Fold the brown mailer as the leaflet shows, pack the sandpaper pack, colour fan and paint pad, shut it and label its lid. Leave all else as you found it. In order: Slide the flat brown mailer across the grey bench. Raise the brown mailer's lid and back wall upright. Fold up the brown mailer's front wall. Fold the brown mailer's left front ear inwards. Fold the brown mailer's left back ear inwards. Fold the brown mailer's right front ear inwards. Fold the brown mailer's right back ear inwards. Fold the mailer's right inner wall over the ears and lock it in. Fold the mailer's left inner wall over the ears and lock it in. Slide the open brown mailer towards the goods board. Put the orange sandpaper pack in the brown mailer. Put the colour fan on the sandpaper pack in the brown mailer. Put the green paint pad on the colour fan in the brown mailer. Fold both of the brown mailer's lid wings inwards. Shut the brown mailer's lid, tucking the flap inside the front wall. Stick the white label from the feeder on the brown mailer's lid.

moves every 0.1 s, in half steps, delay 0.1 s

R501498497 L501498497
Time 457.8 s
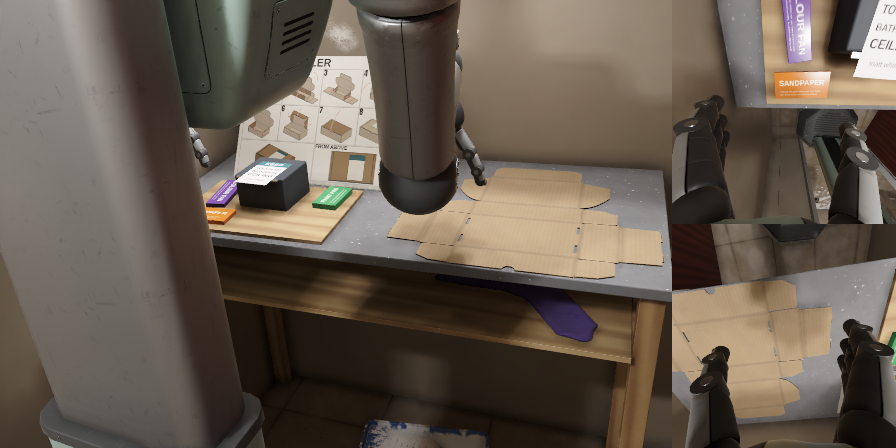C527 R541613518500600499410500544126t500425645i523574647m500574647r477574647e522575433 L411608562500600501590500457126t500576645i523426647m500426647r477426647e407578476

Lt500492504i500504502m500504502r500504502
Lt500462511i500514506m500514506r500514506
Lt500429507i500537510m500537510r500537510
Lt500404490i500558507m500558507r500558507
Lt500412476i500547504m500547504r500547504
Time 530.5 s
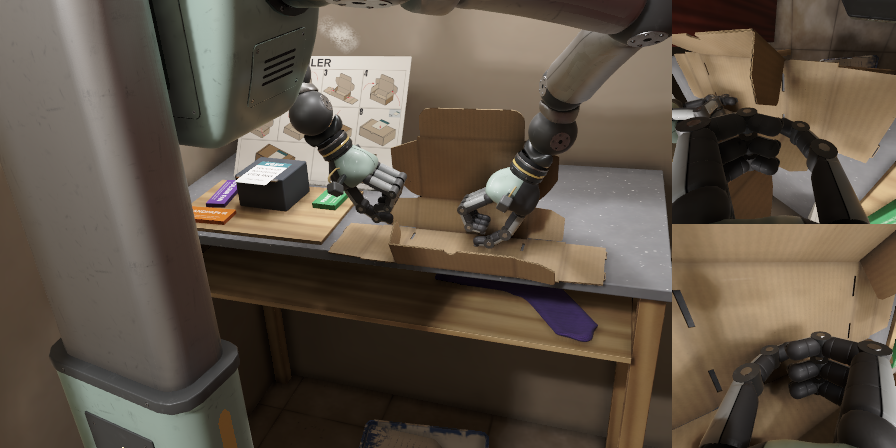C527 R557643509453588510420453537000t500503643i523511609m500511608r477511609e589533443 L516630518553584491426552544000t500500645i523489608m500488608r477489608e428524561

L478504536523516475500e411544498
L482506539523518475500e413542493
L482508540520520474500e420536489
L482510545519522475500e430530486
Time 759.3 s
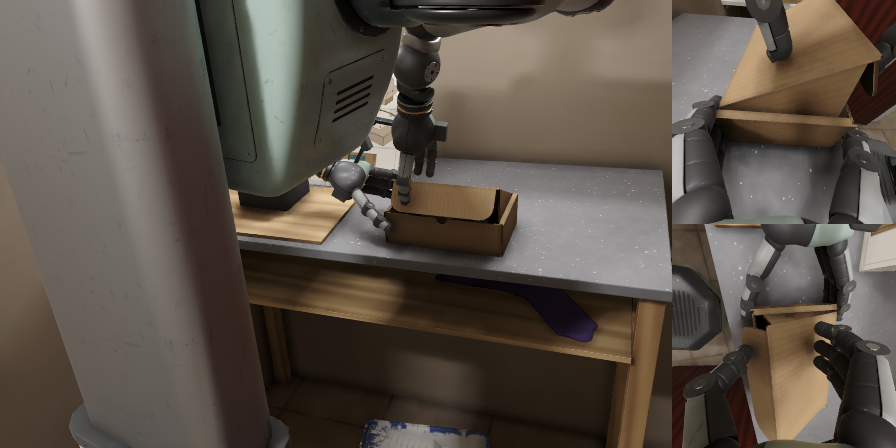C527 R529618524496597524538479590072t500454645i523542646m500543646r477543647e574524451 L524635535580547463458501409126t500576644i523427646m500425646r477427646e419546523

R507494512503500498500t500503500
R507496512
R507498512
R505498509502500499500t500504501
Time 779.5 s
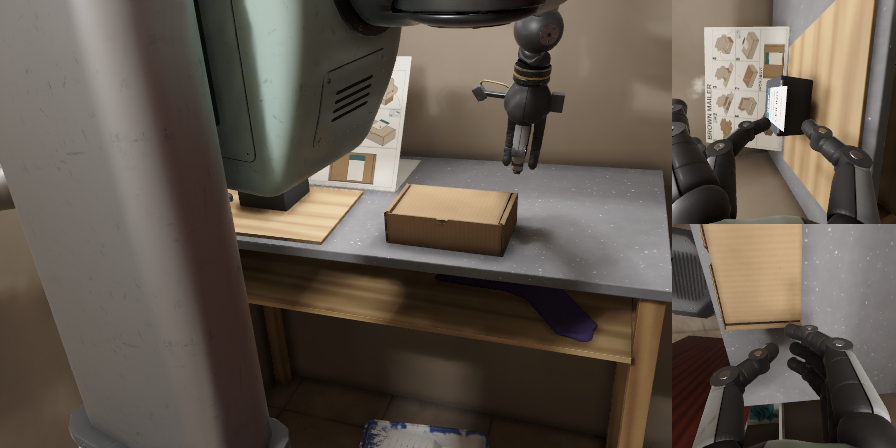C527 R576611520492599508538496592011t500485645i523509647m500514646r477509647e583516445 L439618549567534566484594468036t500530645i523398629m500476646r477400632e368567433

Rt500504500i500496500m500496500r500495500 Lt500496499i500504504m500510498r500499499
Rt500504500i500497500m500496500r500497500 L502496499t500499500i500501501m500500501r500496497
Rt500504500m500496500 Lt500499500m500497501r500497498
Rt500504500m500496500 Lr500496496
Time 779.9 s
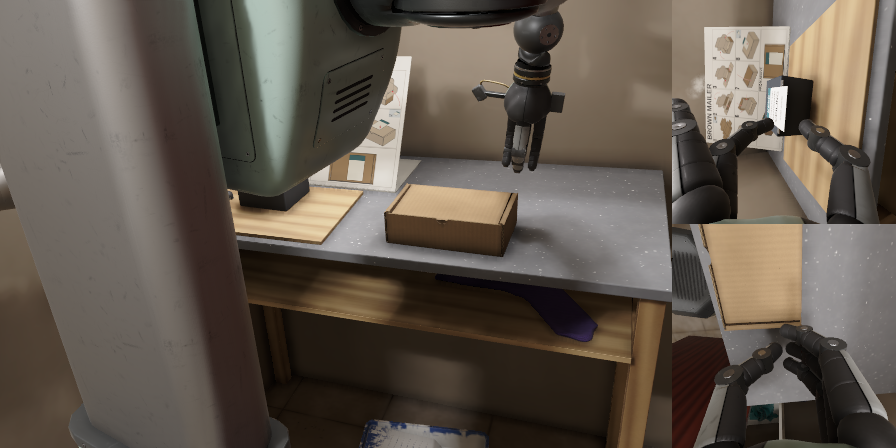C527 R576611520492599508538496592002t500489645i523505647m500509646r477505647e583516445 L439618549567534566484594468030t500527645i523399631m500480646r477401633e368567433

Rt500504500m500496500 Li500498498r500497497
Rt500502499i500498499m500499499r500498499
Rt500505498i500497499m500497499r500497499 Li500497497
L506502506502500499500
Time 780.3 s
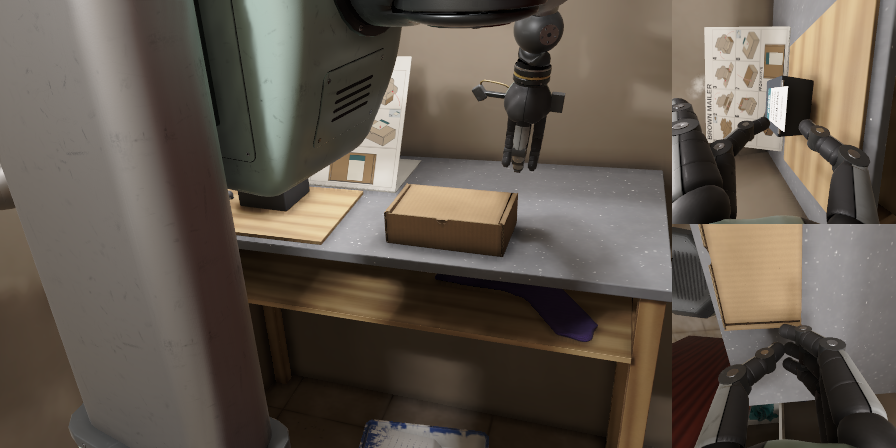C527 R576611520492599508538496592000t500492645i523503646m500507647r477504646e583516445 L439618549567534566484594468034t500527645i523400631m500476647r477398629e368567433

Rt500502499i500499500m500498500r500499500 L516510523503500498500
Rm500498499 L524516532505500497500
Rm500498499 L524516532505498497500
L523512526504498500500
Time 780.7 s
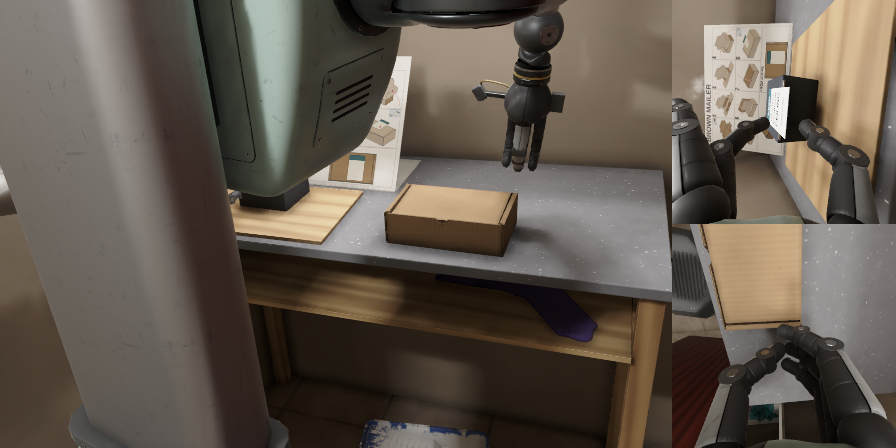C527 R576611520492599508538496592000t500493644i523502646m500508647r477502646e583516445 L443620554568530567486595471034t500527645i523400631m500476647r477398629e370571437

L520506521503500501500
L517504518
L518504515
L513504511
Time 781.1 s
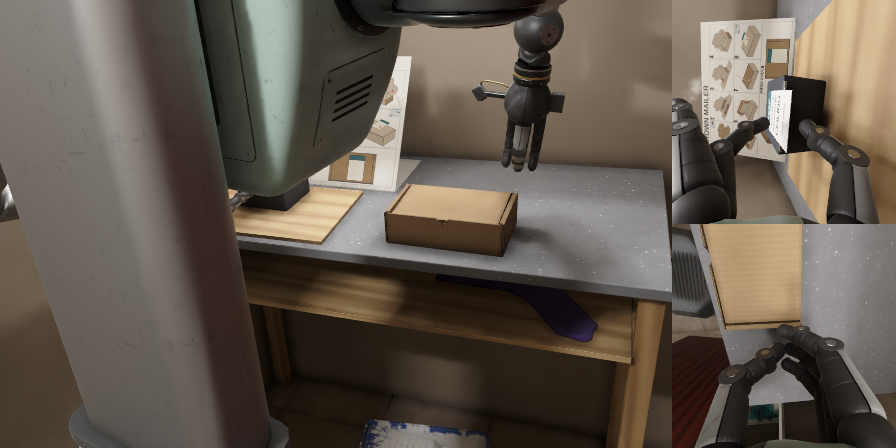C527 R576611520492599508538496592000t500493644i523502646m500508647r477502646e583516445 L447622560568529568486595472034t500527645i523400631m500476647r477398629e374574442

hold
hold
hold
hold
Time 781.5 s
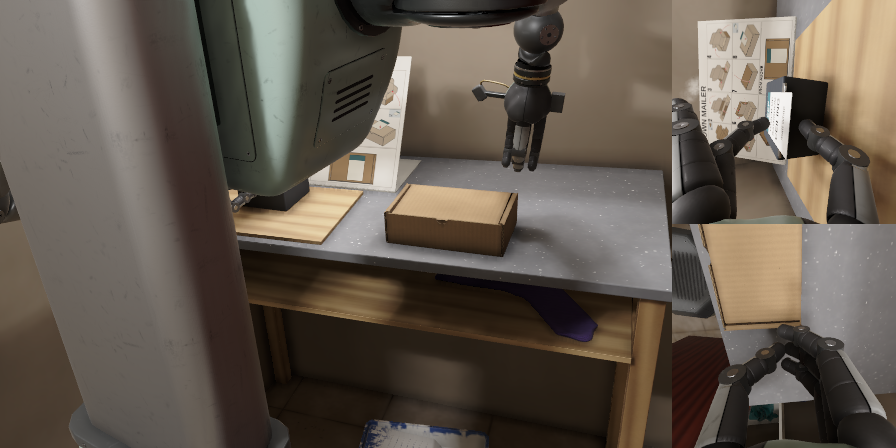C527 R576611520492599508538496592000t500493644i523502646m500508647r477502646e583516445 L448623561568529568486595472034t500527645i523400631m500476647r477398629e375575444

hold
Lt500499500i500498498m500502500
Lt500496500m500505500
hold
Lt500496500m500505500
Lt500496500m500506500
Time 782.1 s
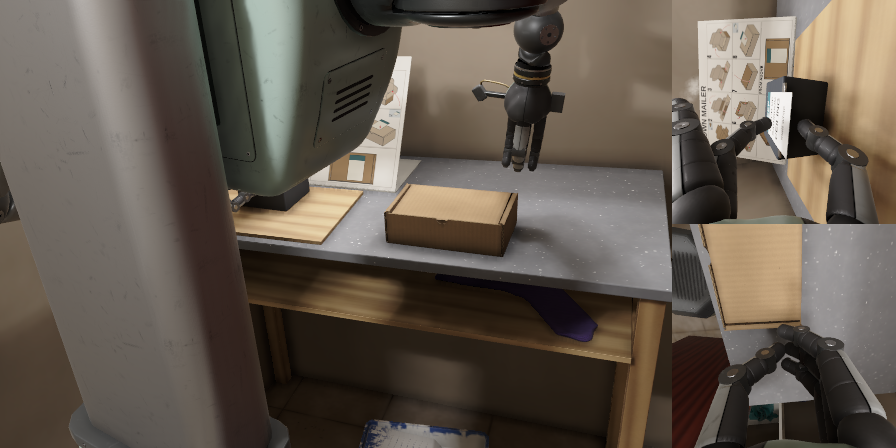C527 R576611520492599508538496592000t500493644i523502646m500508647r477502646e583516445 L448623561568529568486595472028t500525645i523400632m500479647r477398629e375575444

Lt500496500
Lt500496500m500506500
Lt500496501m500506500
Lt500496501m500506500
